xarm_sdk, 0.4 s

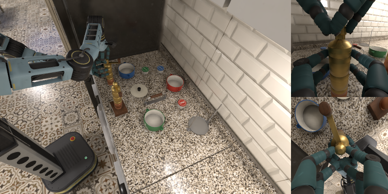R 548 -39 206, 0 0 -100, -84 -54 0, 17, tips 18 -15 130, 19 19 131, -19 5 129, -19 -5 130. L 553 -53 133, 72 -70 1, -70 -72 0, 40, tips 18 29 130, 19 -28 130, -19 -28 131, -19 28 131. Base. Camera 192 -730 813, 45 41 -79, 72 -69 5
right.set_servo_cartesian([547.9, -39.5, 205.6, -180.0, 0.0, -57.6])
right.set_gripper_position(132)
right.move_thumb(18.4, -14.8, 129.8)
right.move_index(18.6, 18.7, 130.5)
right.move_middle(-18.6, 4.7, 129.4)
right.move_ring(-18.6, -4.8, 129.6)
left.set_servo_cartesian([553.2, -53.0, 133.4, 7.6, -89.6, 128.3])
left.set_gripper_position(307)
left.move_thumb(18.4, 28.5, 130.5)
left.move_index(18.6, -28.0, 130.5)
left.move_middle(-18.6, -28.2, 130.7)
left.move_ring(-18.6, 28.5, 130.7)
base.move(0.0, 0.0, 0.0)

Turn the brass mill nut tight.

right.set_servo_cartesian([551.0, -37.3, 205.7, -180.1, 0.0, -67.8])
right.set_gripper_position(21)
right.move_thumb(18.7, 9.3, 117.7)
right.move_index(18.6, -18.4, 108.0)
right.move_middle(-18.6, -27.6, 103.7)
right.move_ring(-18.6, 28.5, 103.8)
left.set_servo_cartesian([553.3, -53.1, 132.4, 11.2, -89.6, 124.8])
left.set_gripper_position(192)
left.move_thumb(17.9, 3.9, 123.1)
left.move_index(19.6, 10.8, 111.6)
left.move_middle(-17.6, 11.3, 111.0)
left.move_ring(-19.6, -10.6, 111.7)
